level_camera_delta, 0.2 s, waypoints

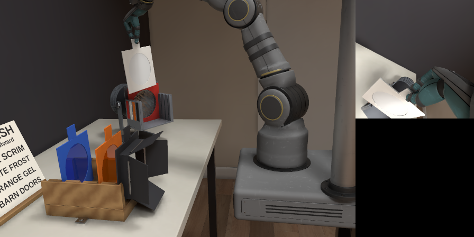R -146 28 1137, 5 100 5, -74 1 67, 0, tips 12 31 105, 18 42 105, 4 44 106. Base. Camera 413, -2 26 97, 100 6 0

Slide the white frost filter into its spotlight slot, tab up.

R514510544503509498500t503510497i500498499m500498499 B500500500
